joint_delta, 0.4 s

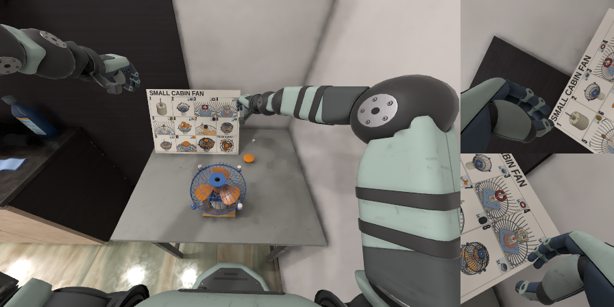R joints 134 1 21 79 1 2 -23, 690 -35 218, 38 10 -92, 82 42 38, 28, tips 13 19 105, 20 60 106, 6 60 105, -9 34 55. L joints 162 48 42 98 47 -5 -55, 576 300 381, 41 9 -91, -90 22 -39, 5, tips 13 -31 105, 20 -49 106, 5 -48 106, -8 -34 55. Torso joints 658. Base. Camera 132 3 588, 66 1 -75, 2 -100 0

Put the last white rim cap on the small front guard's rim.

R347449482283620316605501t500500500i500500500m500500500r500500500 L501500500501500500500501t500500500i499500500m500500500r500500499 B500500500
